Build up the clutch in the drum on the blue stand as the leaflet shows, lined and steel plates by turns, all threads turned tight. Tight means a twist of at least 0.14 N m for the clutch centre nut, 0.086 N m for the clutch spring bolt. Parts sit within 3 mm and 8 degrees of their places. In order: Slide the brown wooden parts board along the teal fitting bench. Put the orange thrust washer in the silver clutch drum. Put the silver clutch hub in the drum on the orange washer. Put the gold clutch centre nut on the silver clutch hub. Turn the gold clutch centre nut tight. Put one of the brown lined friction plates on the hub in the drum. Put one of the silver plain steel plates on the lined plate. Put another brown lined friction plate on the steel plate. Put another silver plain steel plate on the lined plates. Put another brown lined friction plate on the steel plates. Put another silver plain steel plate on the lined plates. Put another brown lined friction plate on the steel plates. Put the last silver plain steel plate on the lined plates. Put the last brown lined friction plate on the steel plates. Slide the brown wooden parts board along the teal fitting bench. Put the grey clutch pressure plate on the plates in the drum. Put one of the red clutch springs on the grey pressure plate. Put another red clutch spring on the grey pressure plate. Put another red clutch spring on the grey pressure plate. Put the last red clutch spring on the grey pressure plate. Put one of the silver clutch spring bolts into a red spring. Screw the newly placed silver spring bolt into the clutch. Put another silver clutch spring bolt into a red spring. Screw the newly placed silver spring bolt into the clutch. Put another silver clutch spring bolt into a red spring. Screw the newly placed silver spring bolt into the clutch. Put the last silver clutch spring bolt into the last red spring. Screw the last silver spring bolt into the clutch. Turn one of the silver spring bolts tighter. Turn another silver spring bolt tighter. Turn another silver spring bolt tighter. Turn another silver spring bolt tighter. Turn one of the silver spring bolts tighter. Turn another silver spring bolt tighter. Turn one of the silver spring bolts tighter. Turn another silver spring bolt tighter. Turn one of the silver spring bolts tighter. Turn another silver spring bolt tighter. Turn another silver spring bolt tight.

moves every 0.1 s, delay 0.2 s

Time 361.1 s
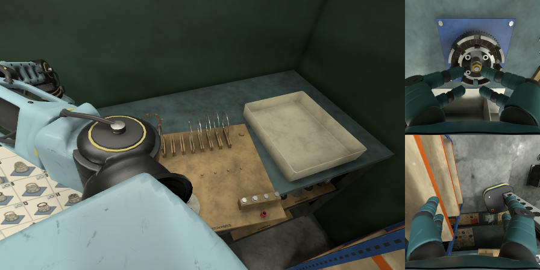C549 R612592154500600500402500479112t519434631i519566631m481566631r481434631e547547117 L381630374501600498595499531022t519519609i519480610m481481609r481519609e411544313 E559549

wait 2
Lt500500501r500500501
Lt500505508i500495507m500495507r500505508
Lt500519518i500481518m500481518r500520519
Lt500535521i500464521m500464521r500537521
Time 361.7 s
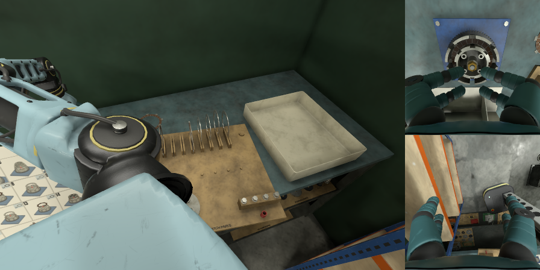C549 R612592154500600500402500479112t519434631i519566631m481566631r481434631e547547116 L382629375502600498595499531024t519520611i519480611m481480610r481520610e411543312 E559549

Lt500540514i500463516m500462516r500538516
Lt500527505i500468506m500468506r500532506
Lt500514501m500482501
Lt500506499
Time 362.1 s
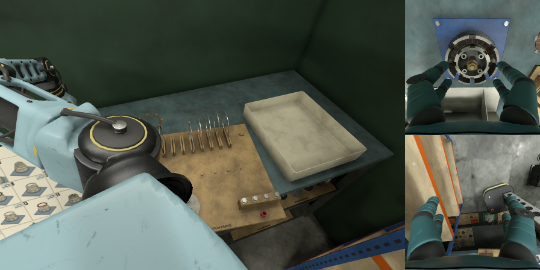C549 R612592154500600500402500479112t519434631i519566631m481566631r481434631e547547117 L382629374502600498595499531102t519561631i519443632m481442632r481558632e411543312 E559549

Lt500503500
L503499500500501500500
L513495500500506500500
L525490500500513500500e498488490
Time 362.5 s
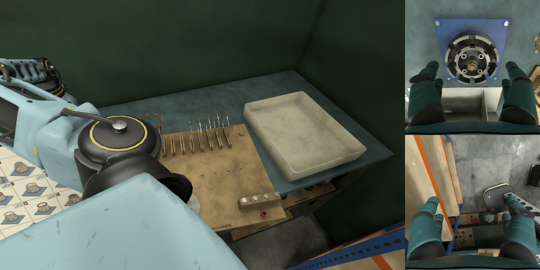C549 R612592154500600500402500479112t519434631i519566631m481566631r481434631e547547117 L382629375502600498595499530112t519566631i519434631m481434631r481566631e411543312 E559549

L539485503500520500500e499483490
L549481507501526500500e500482491
L555478512501530500500e502483497
L559476516501532500500
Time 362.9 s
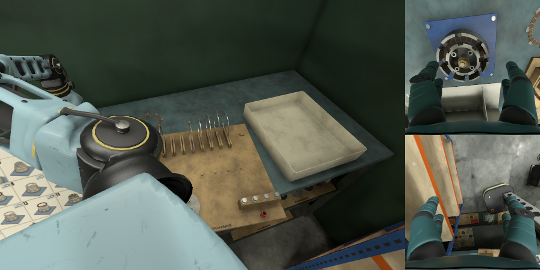C549 R612592154500600500402500479112t519434631i519566631m481566631r481434631e547547117 L391625375501600498599499514112t519566631i519433631m481434631r481567631e411539310 E559549

L562475518500534500500
L563475519500534499500
L564474518500535499500
L563474516500535499500
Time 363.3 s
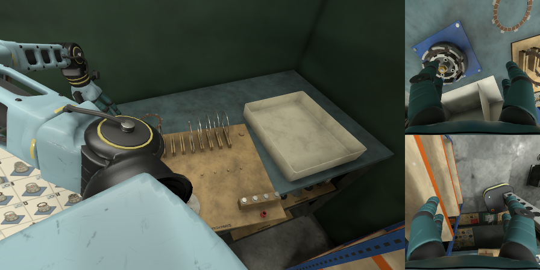C549 R612592154500600500402500479112t519434631i519566631m481566631r481434631e547547117 L410618381500600499598500479112t519566631i519433631m481434631r481567631e413534311 E559549

L565474512500535499500
L566475507500534500500e506498511
L567475501500534500500
L569475495500534500500
